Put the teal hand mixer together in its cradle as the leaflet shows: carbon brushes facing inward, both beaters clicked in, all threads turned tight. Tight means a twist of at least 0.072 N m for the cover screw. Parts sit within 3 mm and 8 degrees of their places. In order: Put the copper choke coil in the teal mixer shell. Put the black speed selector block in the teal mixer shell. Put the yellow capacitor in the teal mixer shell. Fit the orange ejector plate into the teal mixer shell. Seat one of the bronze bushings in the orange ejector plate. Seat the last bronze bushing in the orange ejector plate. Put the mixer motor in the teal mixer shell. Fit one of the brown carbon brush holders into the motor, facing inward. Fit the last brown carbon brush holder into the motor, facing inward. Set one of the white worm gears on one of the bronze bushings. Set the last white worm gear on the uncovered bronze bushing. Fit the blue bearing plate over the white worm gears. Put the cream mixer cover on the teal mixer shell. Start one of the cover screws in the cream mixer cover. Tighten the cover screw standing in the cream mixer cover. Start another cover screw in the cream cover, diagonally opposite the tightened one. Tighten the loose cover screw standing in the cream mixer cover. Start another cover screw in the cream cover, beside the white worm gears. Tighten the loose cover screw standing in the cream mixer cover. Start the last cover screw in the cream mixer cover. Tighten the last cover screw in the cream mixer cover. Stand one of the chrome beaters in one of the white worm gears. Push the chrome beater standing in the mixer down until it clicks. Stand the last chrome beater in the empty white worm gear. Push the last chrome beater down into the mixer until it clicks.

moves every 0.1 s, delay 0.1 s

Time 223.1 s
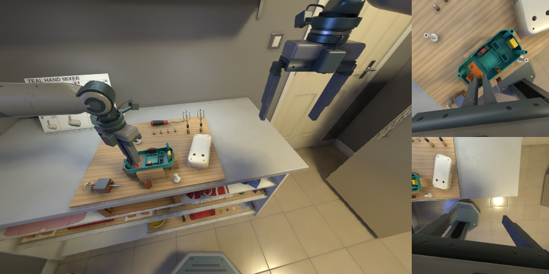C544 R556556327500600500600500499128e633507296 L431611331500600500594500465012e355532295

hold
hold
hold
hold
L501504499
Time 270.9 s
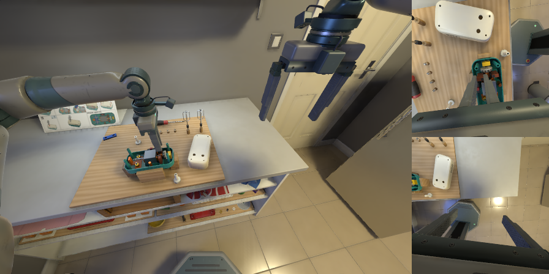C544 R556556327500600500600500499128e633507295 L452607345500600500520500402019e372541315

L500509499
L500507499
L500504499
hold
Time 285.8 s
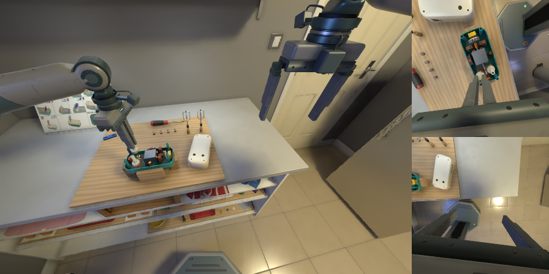C544 R556556327500600500600500499128e633507295 L429600340500600500499500400010e356541298

L501512499
L501509499
L501508499
L500507499
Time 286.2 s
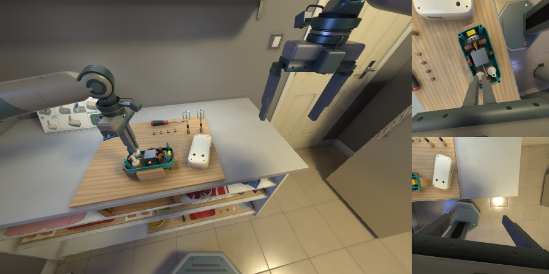C544 R556556327500600500600500499128e633507296 L429604341500600500499500400010e356542298

L500506499
L500505499
hold
hold
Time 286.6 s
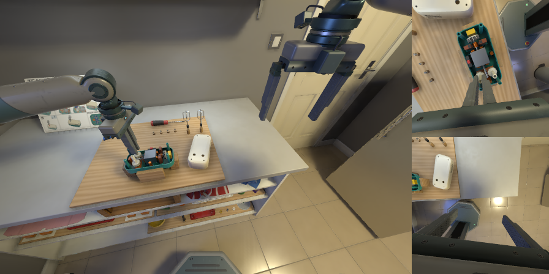C544 R556556327500600500600500499128e633507296 L429606341500600500499500400010e356543298

hold
L500501499500500500510
L500501499500500500506
hold
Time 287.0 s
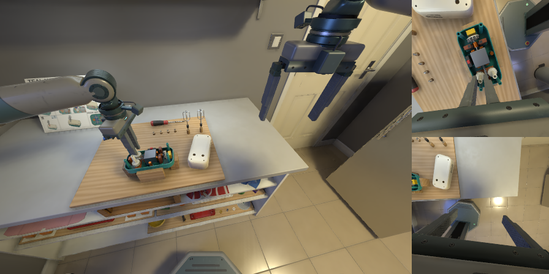C544 R557556327500600500600500499128e633507296 L429606341500600500499500400016e356543298

hold
L500494498
L500485498
L496477502500502500500
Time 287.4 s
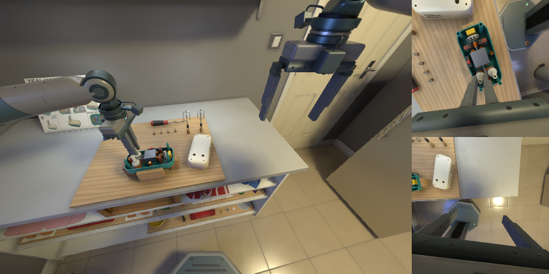C544 R556556327500600500600500499128e633507296 L429604340500600500499500400016e356543298

L488474509500506500500
L475481519500511500500
L462493528500517500500
L452505536500521500500
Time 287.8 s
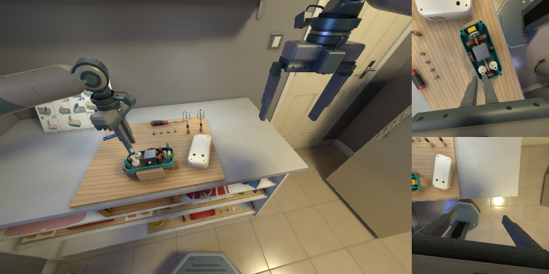C544 R556556327500600500600500499128e633507296 L423599346500600500489500401016e354541296

L447513539500524500500e493510492
L445517541501525500540e495509494
L445520541501525501540
L445522541501525501540
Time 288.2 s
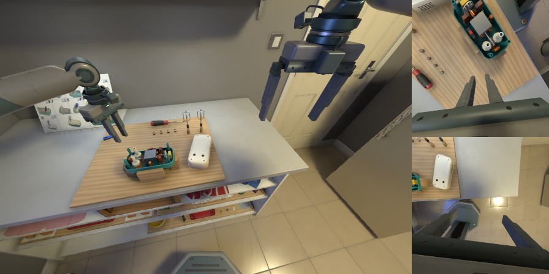C544 R557556327500600500600500499128e633507295 L406604359501600499463500407057e352544293

L445523541501525501526
L446524541501525501500
L446525540502524501500
L448526540502524501500
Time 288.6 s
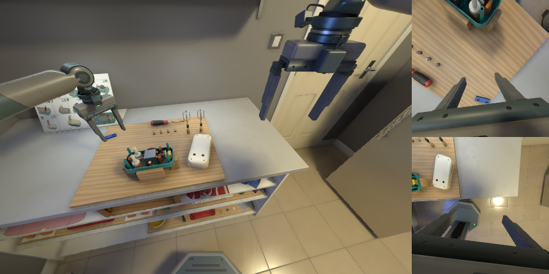C544 R557556327500600500600500499128e633507295 L389611372501600499439500421083e353548295

L449527538502523501500e512510517
L453527535501522501500e515510520
L458526532501519501500e517509521
L465524526501516501500
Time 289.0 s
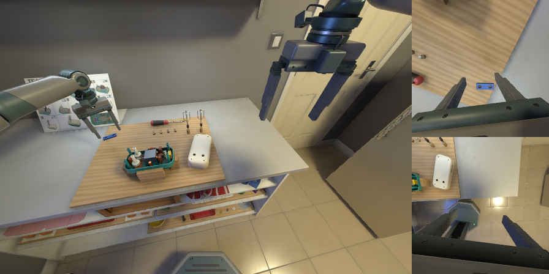C544 R557556327500600500600500499128e633507295 L374620384501600499422500438083e357551300

L474523520502512501500
L482518513502508501500
L491511507
L496504503501502501500
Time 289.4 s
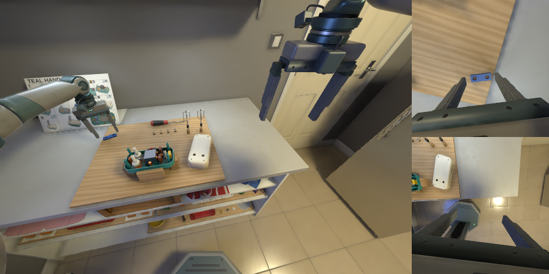C544 R557556327500600500600500499128e633507295 L367627389501600500415501447083e360554304

hold
hold
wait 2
L501499499
hold
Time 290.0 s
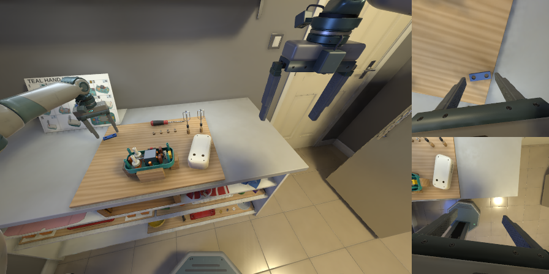C544 R557556327500600500600500499128e633507295 L366627390500600500415500447083e360554304

L502499499
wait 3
L501498499
hold
hold
L501505499
L501512499
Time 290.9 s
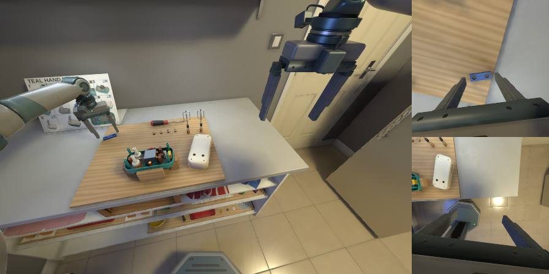C544 R557556327500600500600500499128e633507295 L366627390500600500415500447083e360555304

L501515499
L501514499
hold
hold
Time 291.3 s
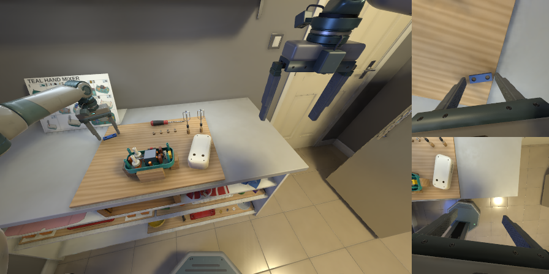C544 R557556327500600500600500499128e633507295 L367632390500600500415500447083e361557304

hold
L501499499500500500460
L501499499500500500460
L501499499500500500460
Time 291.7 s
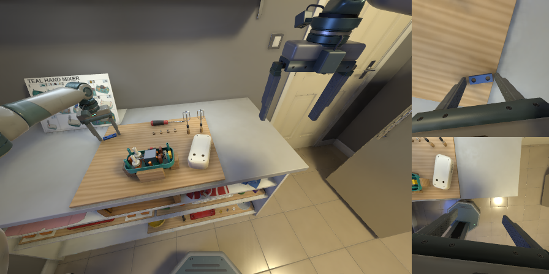C544 R557556327500600500600500499128e633507295 L367632390500600500415500447065e361557305

L501499499500500500490
L501499499500500500490
L501499499500500500490
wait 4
L502490497500499500500
L506482494500498500500
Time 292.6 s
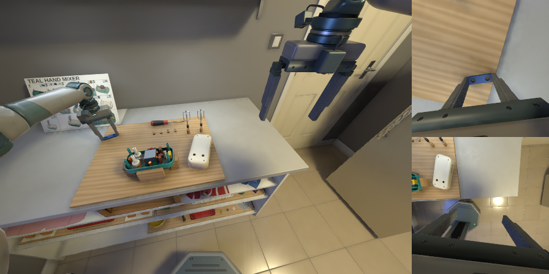C544 R557556327500600500600500499128e633507295 L367631390500600500415500447065e361557305

L515473487500493500500
L525469478500487500500
L534468470500482500500e487485484
L541467465500478500500e486485482
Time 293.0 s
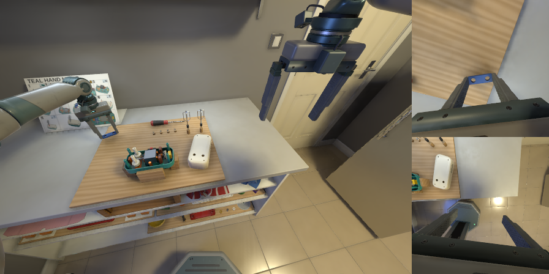C544 R557556327500600500600500499128e633507295 L373624385500600501422500438065e357553300

L545468462499476499500e488487484
L548469460499475499500e490489486
L548470459499475499500e492488488
L548471459499475499500
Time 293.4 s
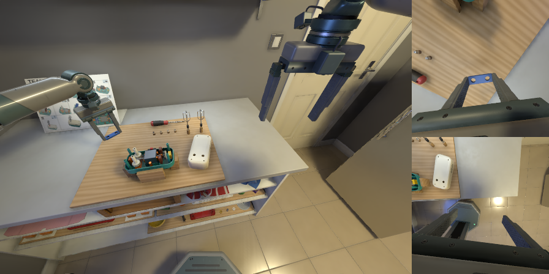C544 R557557327500600500600500499128e633507296 L389613371500600501444501417065e352550294

L548471460499475499500
L548472460499475499500
L548473460499475499500
L548474460499475499500
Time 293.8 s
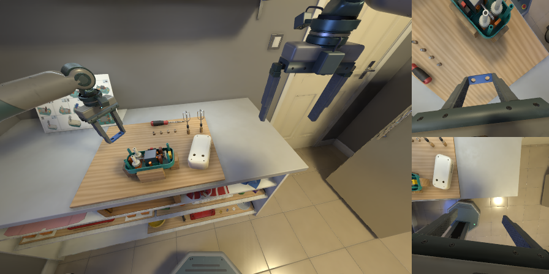C544 R557556327500600500600500499128e633507296 L402606361500600501465501406065e351546292

L548473459499475500500e506485506
L548474460499475500500e508484509
L547475461499475500500e509483510
L544476462499476499500e511482511
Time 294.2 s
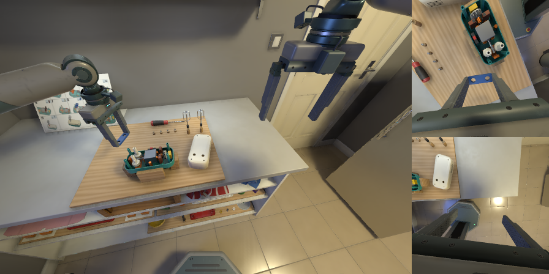C544 R556556327500600500600500499128e633507296 L419596347499600501495501400065e353541294

L540479466499479499500e511486512
L534481471499482499500e511485511
L528485477499486499500e510490511
L522488482499489499500e509491509
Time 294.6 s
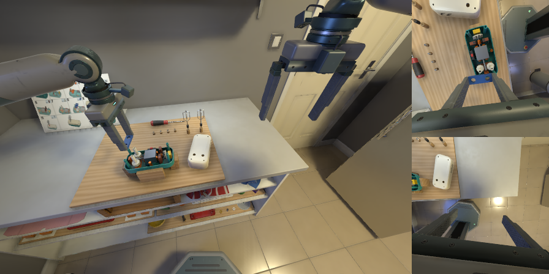C544 R556556327500600500600500499128e633507296 L429591338500600501515501401065e355536297

L514493488
hold
hold
hold
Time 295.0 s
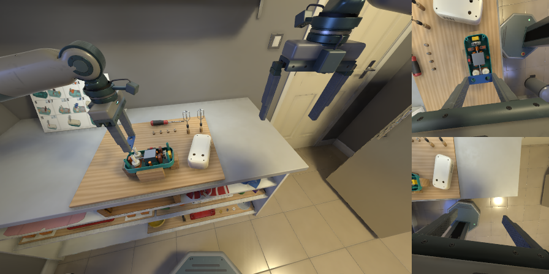C544 R556556327500600500600500499128e633507296 L432589336500600500519500402065e357534298

hold
hold
L500499499
hold
L499499499
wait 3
L497508498
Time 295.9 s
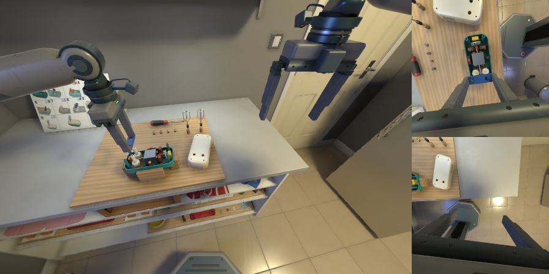C544 R556556327500600500600500499128e633507296 L432589336500600500519500402065e357534298

L495516497
L495522497
L497522498
L498520499
